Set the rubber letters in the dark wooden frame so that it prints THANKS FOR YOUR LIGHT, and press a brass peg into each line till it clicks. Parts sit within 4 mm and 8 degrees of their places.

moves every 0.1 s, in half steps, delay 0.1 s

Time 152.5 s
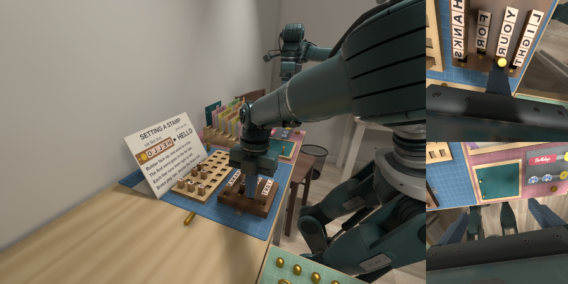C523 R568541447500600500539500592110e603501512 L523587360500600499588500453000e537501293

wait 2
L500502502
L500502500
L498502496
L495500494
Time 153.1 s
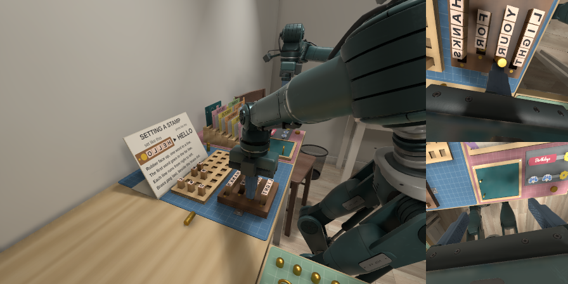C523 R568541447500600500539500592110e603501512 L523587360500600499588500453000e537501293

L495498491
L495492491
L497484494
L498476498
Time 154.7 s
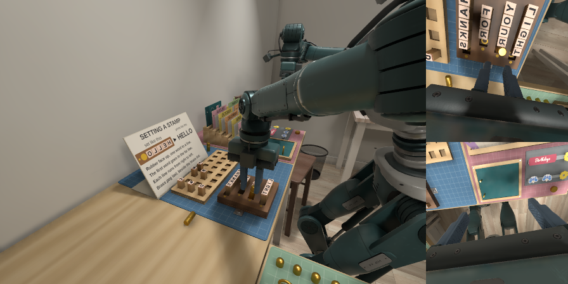C523 R568541447500600500539500592110e603501512 L522580358500600500588500453024e540500290

L500500502498500500500
L505500511491500505500
L510498521483500510500
L515502525479500512500
L515504525479500510500
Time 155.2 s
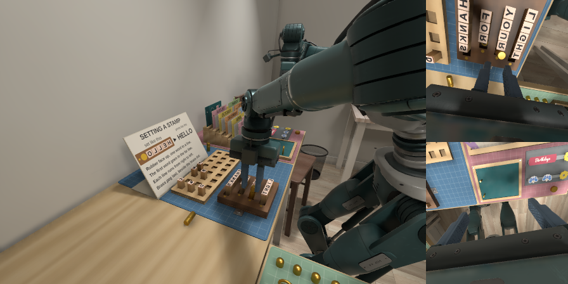C523 R568541447500600500539500592110e603501512 L523580360497600493588500453024e536499295

L510504515487500508500
hold
hold
L500500500
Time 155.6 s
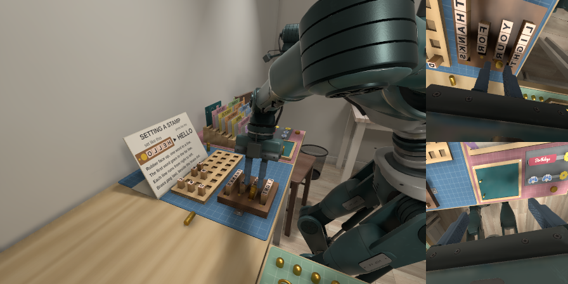C523 R568541447500600500539500592110e603501512 L525581364491598483588500453024e531498304

hold
L500508498500500498500
L500516496e498500504
L498520496
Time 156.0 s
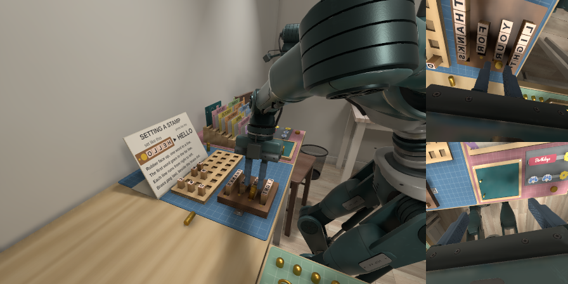C523 R568541447500600500539500592110e603501512 L525582363492598483588499453024e531498304

L498518498500500500496
L498512498
L498506500
hold
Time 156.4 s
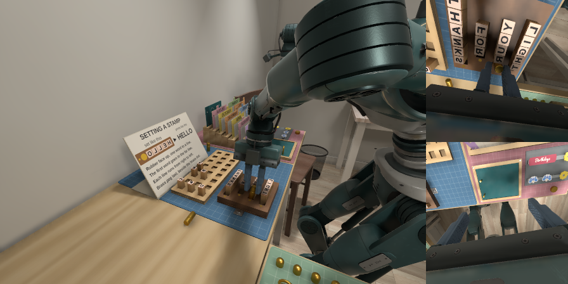C523 R568541447500600500539500592110e603501512 L524585363492598483588499453020e530499304

hold
L498500500500500500480
hold
L500500500
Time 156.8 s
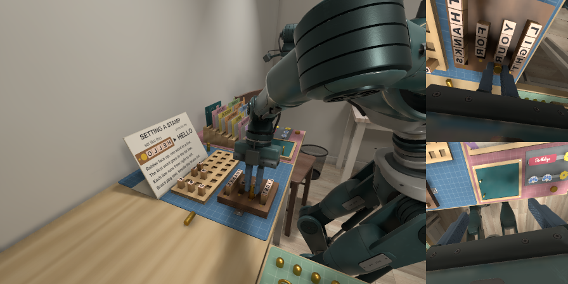C523 R568541447500600500539500592110e603501512 L524585363492598483588499453014e530499305

hold
hold
L500496498504500498500
L498494498509500495500
L496492498515500492500
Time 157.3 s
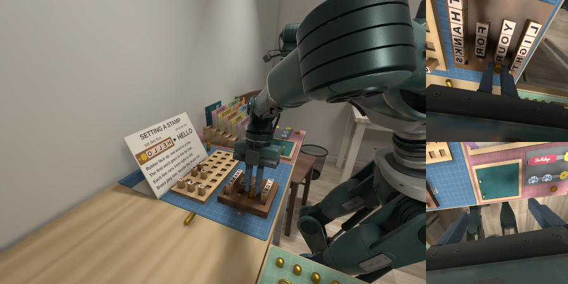C523 R568541447500600500539500592110e603501512 L524585363493599485588499453014e531499304

L498490496515500492500
L498490496517500490500
L498490498515500492500
L498492498509500495500
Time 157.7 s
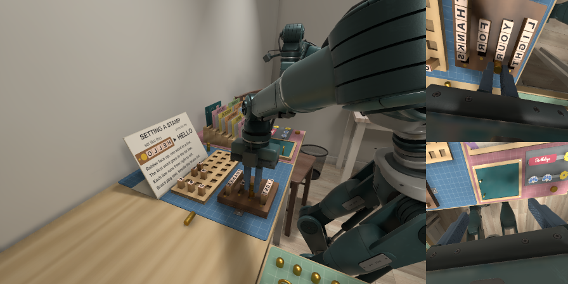C523 R568541447500600500539500592110e603501512 L523583362499600497588499453014e535500296

L500496498
hold
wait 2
L500502502500498500500
L500504504
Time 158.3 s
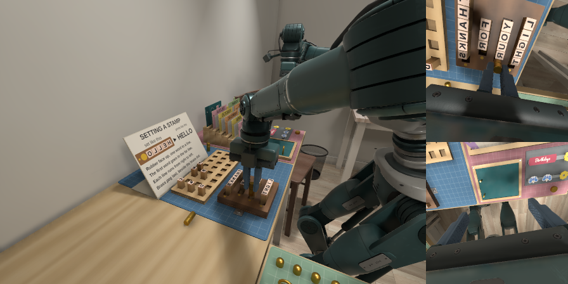C523 R568541447500600500539500592110e603501512 L523582362501600499588499453014e537500294

L502506504
L502506502
L502506500
L500506500
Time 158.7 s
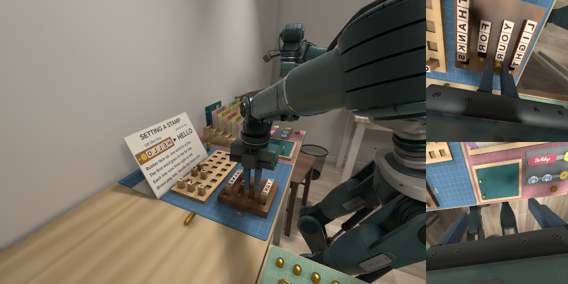C523 R568541447500600500539500592110e603501512 L524584362501600499588499453014e537500294

L500508500
L500508500
L500508500
L500508500
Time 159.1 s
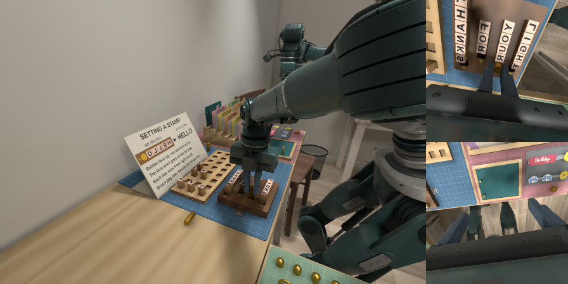C523 R568541447500600500539500592110e603501512 L524585362501600500588499453014e536501295

L500508500
hold
hold
hold
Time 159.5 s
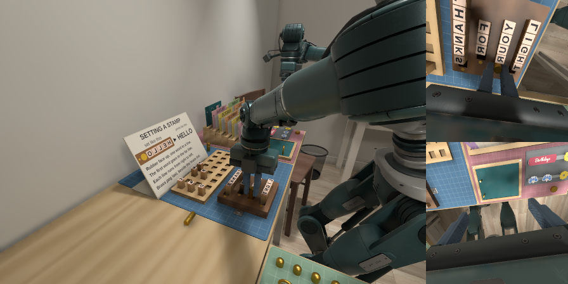C523 R568541447500600500539500592110e603501512 L524587362501600499588499453014e536502295

hold
L500502500
L500506500
L500512500
L500514500
L500516500
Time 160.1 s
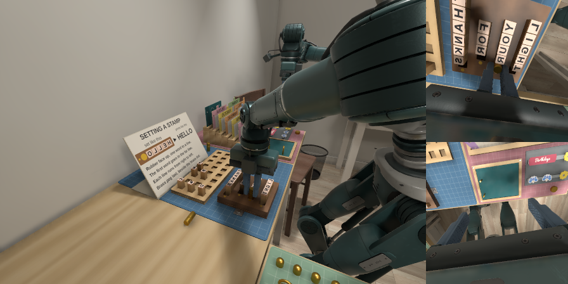C523 R568541447500600500539500592110e603501512 L524587362501600499588499453014e536502295

L500520500
L500520500
hold
hold
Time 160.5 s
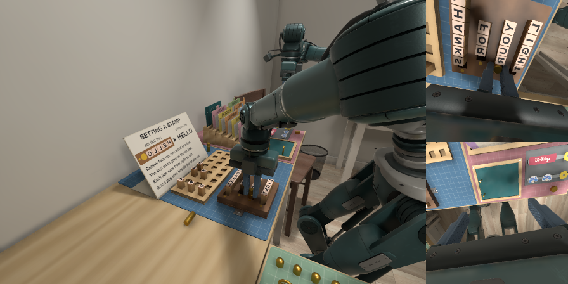C523 R568541447500600500539500592110e603501512 L524588363500600499588499453014e536502295

hold
hold
hold
hold
L500508500
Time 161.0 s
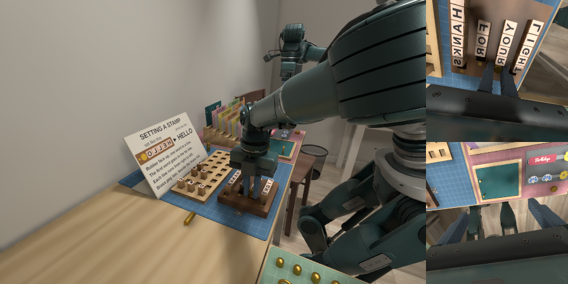C523 R568541447500600500539500592110e603501512 L524588362501600500588499453014e536502295

L500502500
L500500500
L500500500500500500510
L500500500500500500508
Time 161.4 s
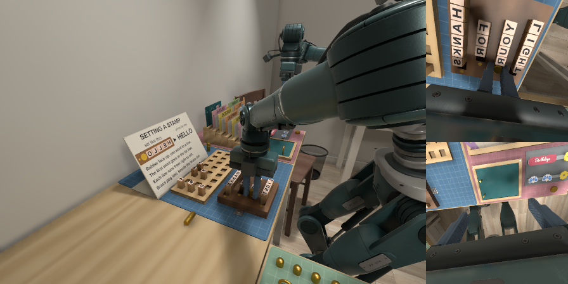C523 R568541447500600500539500592110e603501512 L524588362501600500588499453015e536502295

hold
hold
L500496500
L500478500
L498458498500496500500e509480489
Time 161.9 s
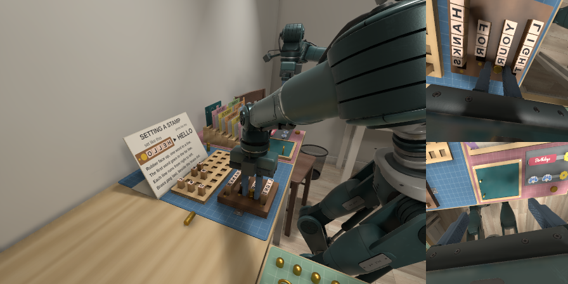C523 R568541447500600500539500592110e603501512 L524588362501600499588499453022e536502295

L489460495496478500503e504478498
L479474492490454499506
L469490489486432500500
L464500486484420500504
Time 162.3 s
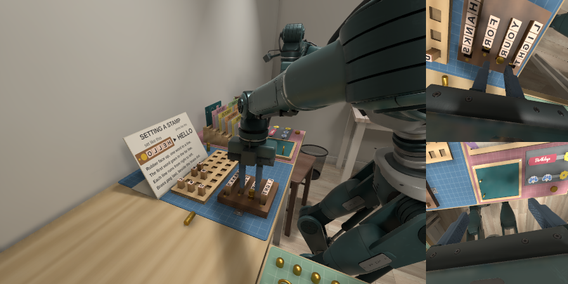C523 R568541447500600500539500592110e603501512 L521581361501600496595498469028e536499295

L462506484482416500500
L462504486482414500500e483492528
L460504486484414498500
L460504486485414496500
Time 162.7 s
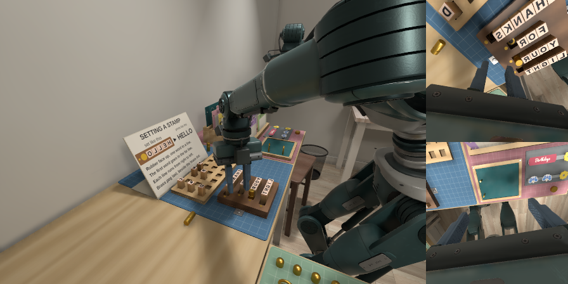C523 R568541447500600500539500592110e603501512 L513581358507599486596498529032e533498300

L462506484487414489500
L462504484490414487503
L462504486492414485500
L462504486492414485500
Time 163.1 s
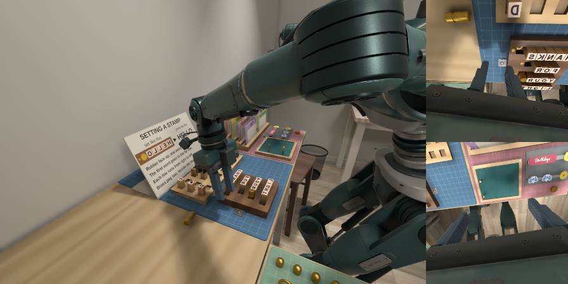C523 R568541447500600500539500592110e603501512 L505582355523596486559498581032e530500305

L460506484492414485500e493508513
L460504484494414485500e495508509
L460504486500416484500e500516498
L462504484506416483500
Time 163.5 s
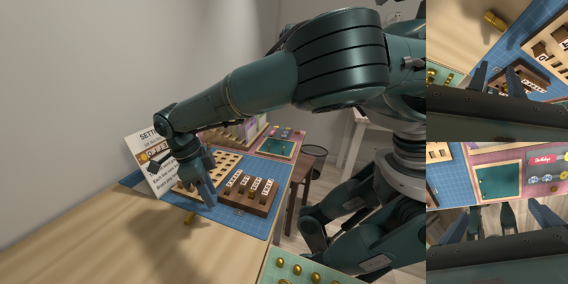C523 R568541447500600500539500592110e603501512 L497583352539592502498499600035e529503307

L460504484508414485500
L460504484509414487500
L462506486509414487500
L466508486509418487500
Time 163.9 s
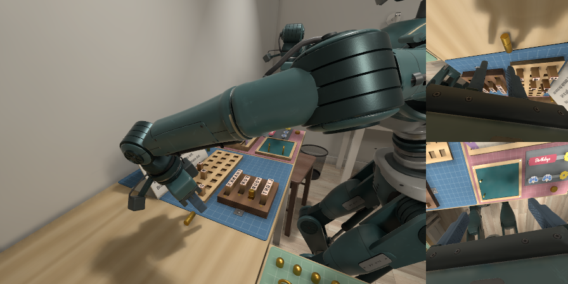C523 R568541447500600500539500592110e603501512 L488584348538587532438498579035e531507303

L473516489507440489500
L481520492503464494500
L490516497502484498500
hold
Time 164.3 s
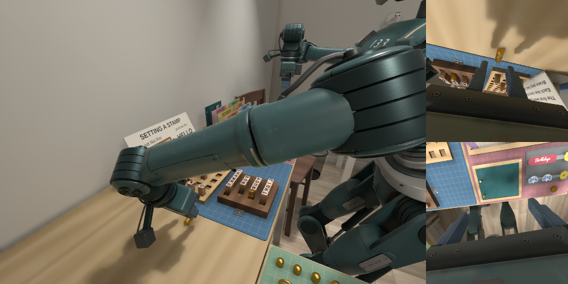C523 R568541447500600500539500592110e603501512 L483587346525582551410501543035e534511298

hold
hold
hold
L502514504
L505530506500502500496
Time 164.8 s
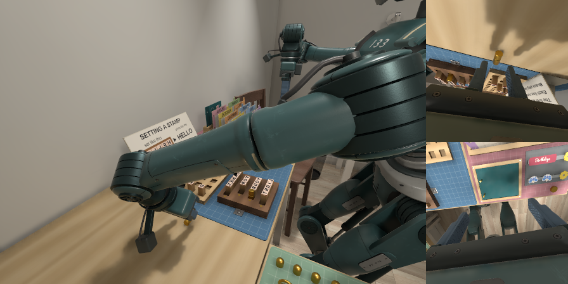C523 R568541447500600500539500592110e603501512 L482588346524582552409501541035e534511298

L502536504
L500530502500500500492
L500518500
L500508500500500500476
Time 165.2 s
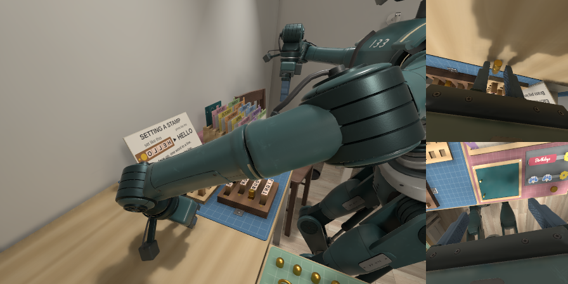C523 R568541447500600500539500592110e603501512 L483594346525582551409501542024e533514300

hold
hold
hold
L500496500
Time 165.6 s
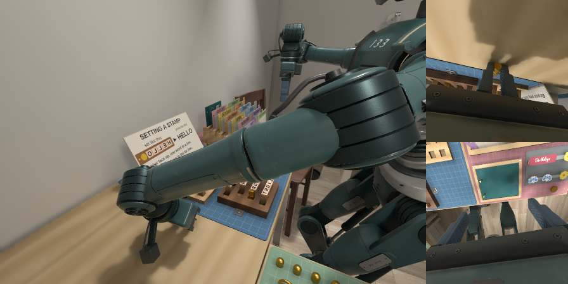C523 R568541447500600500539500592110e603501512 L483595346525582552409501542014e533515300

L500474500
L500448500
L502426500
L504418502498504502500e512460479
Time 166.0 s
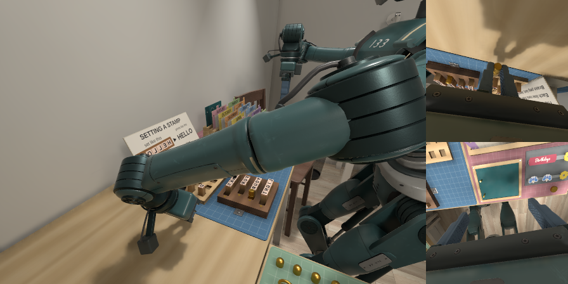C523 R568541447500600500539500592110e603501512 L483588346525582551409501542014e534512298

Re500498500 L511436507495518509500e507462489
L517460510490538515500
L523482511483558524500
L524490515479574532500
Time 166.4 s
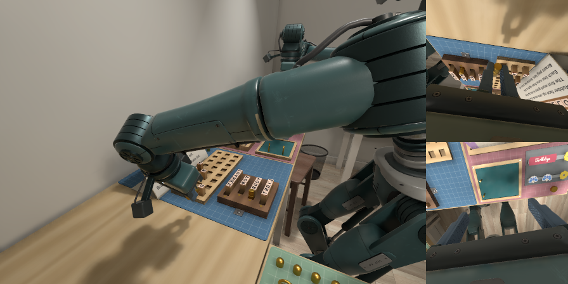C523 R568541447500600500539500592110e603501512 L485576348526587542419497559014e536504295

L528496517476580535500
L530498517476580535500
L532500517478580537500
L532500517484580536500e506474497
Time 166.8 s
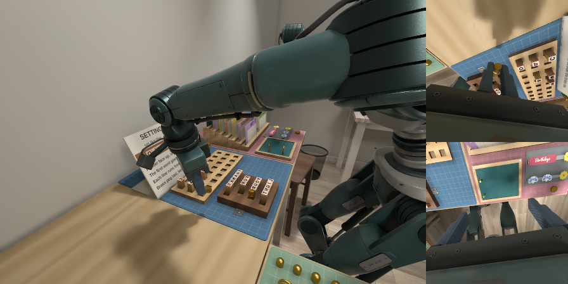C523 R568541447500600500539500592110e603501512 L491575352518598511467495594014e534500297

L530500517496580539500e519486476
L530500517510580539500e537504450
L530500515518580538500e546514441
L530500517520580538500
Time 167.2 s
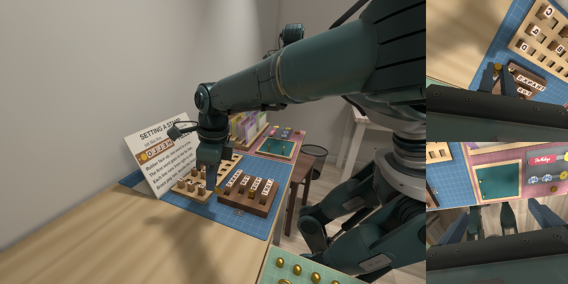C523 R568541447500600500539500592110e603501512 L498575355493599507528495596014e539497292

L530500519520580538500
L530500519522580536500
L528500517525578527500
L528500515530574519500
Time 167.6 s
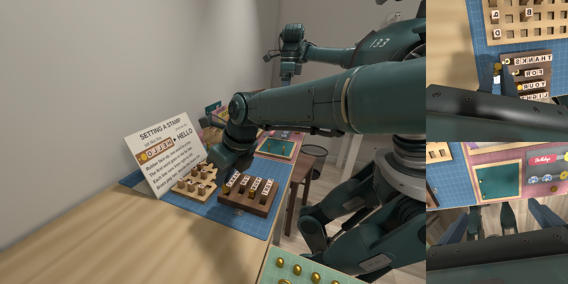C523 R568541447500600500539500592110e603501512 L504575359479592532578496563014e550503280

L526500515533570510500
L524500513533564504500
L522500514532562502500
Re498500500 L524500513532564502500e485512510
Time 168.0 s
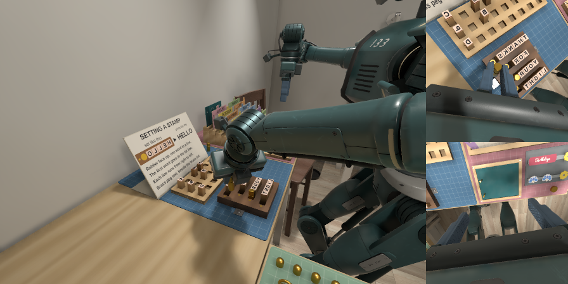C523 R568541447500600500539500592110e603501512 L510575362496580559598493517014e557507275

Re500500502 L524498515534566502500e474520519
L524502515536566502500e463522528
L522506518536566502500e452524540
L520520518527550503500
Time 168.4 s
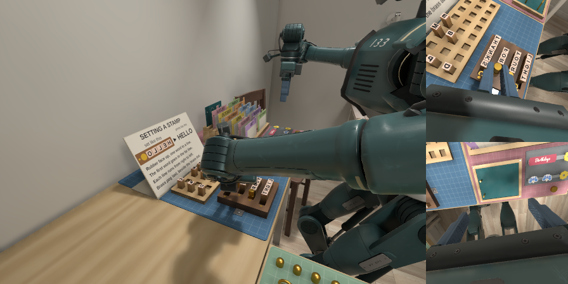C523 R568541447500600500539500592110e603501512 L515576365527564572595496469014e552510278

L516538516512524501500
L511534511
L505516506
hold
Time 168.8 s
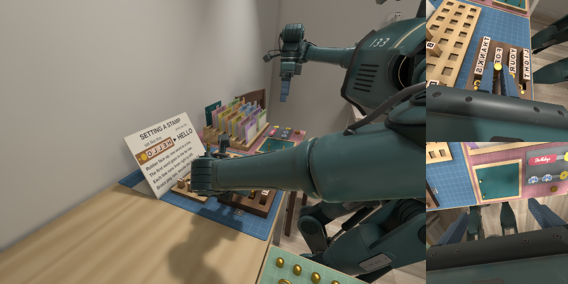C523 R568541447500600500539500592110e603501512 L517582368539557572588499453014e545514285

L500500500
hold
L502502500
hold
L502504502
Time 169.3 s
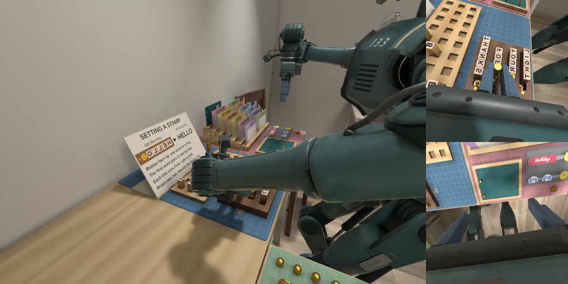C523 R568541447500600500539500592110e603501512 L518582368539558572588499453014e545514285

hold
hold
hold
L502502500
L502504500
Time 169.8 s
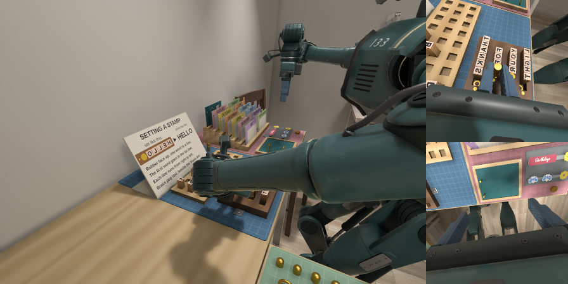C523 R568541447500600500539500592110e603501512 L518583369539558572588499453014e545515285

L502506500
L500506502
L500506502
L500508500
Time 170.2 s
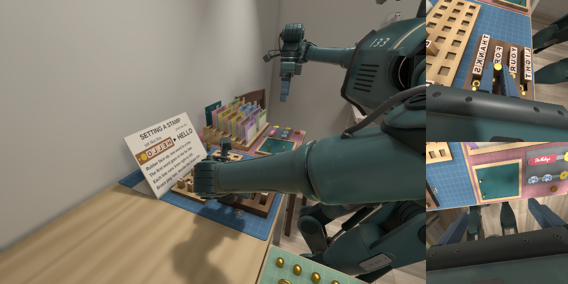C523 R568541447500600500539500592110e603501512 L518584369539558572588499453014e545515285

L500510498500500502500
L500510498
L500500500500500500500
hold
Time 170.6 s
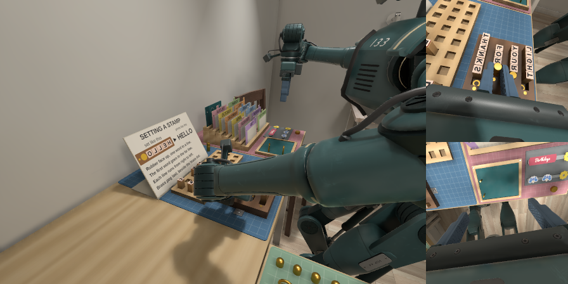C523 R568541447500600500539500592110e603501512 L518585369538557572588500453014e545516285

hold
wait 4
L498502498
L498504498
L498510498
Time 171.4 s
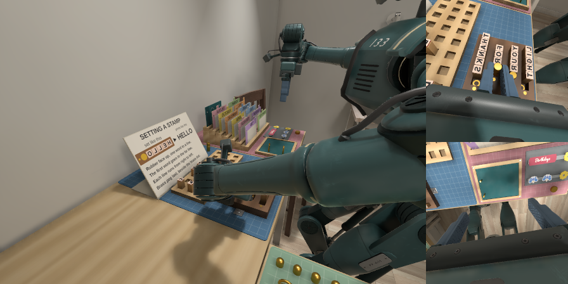C523 R568541447500600500539500592110e603501512 L518585369539558572588500453014e545516285

L498514498
L500518498
L500518498
L498520498
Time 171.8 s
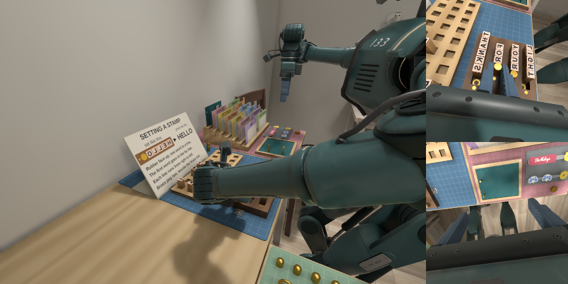C523 R568541447500600500539500592110e603501512 L518586369539557573588500453014e545516286

L498524498
hold
hold
hold
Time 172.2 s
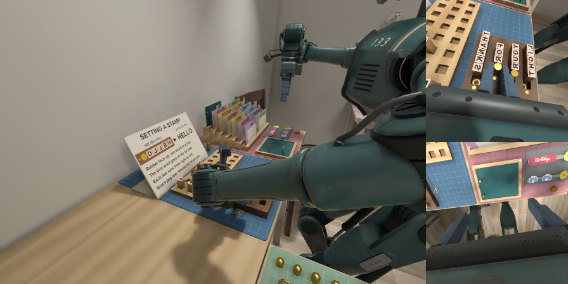C523 R568541447500600500539500592110e603501512 L518587369539556573588500452014e544517286

hold
hold
hold
L500508498
L500502498
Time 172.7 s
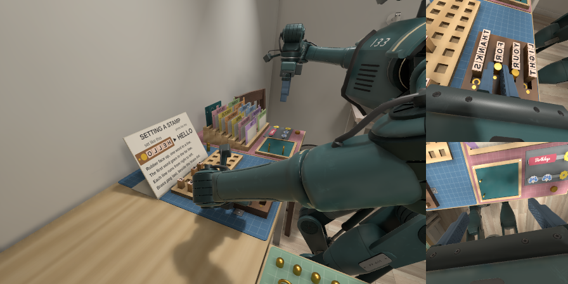C523 R568541447500600500539500592110e603501512 L518588369539556573588500453014e544517286

hold
L498502498498500500510
L498502498498500500508
hold
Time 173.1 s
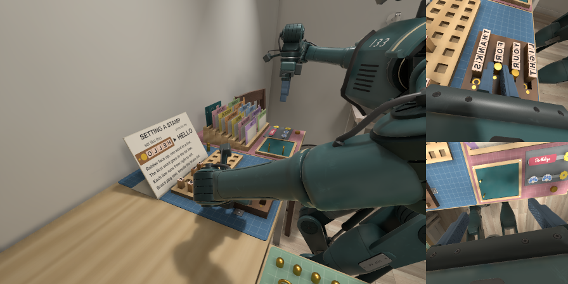C523 R568541447500600500539500592110e603501512 L518588369539557572588500453018e544517286

hold
L502496500
L500476500
L499456506500498500500
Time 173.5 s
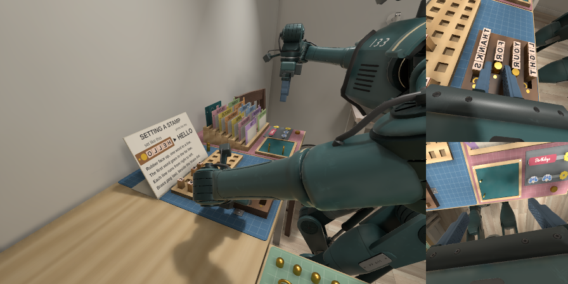C523 R568541447500600500539500592110e603501512 L518588368539558572588500453022e544517286

L490458535494486501500
L480472569488474501503
L472484592486466500500
L471494598486462500500e460488543
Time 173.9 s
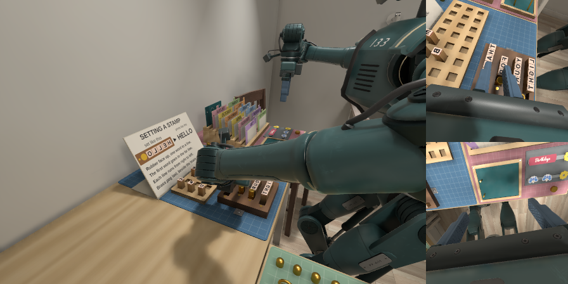C523 R568541447500600500539500592110e603501512 L516580376531561573592498462025e544514286

L471500598486462500500e452478556
L469500598484462500503e447470568
L469500598484460500500e445458581
L471500600484460500500e445438603
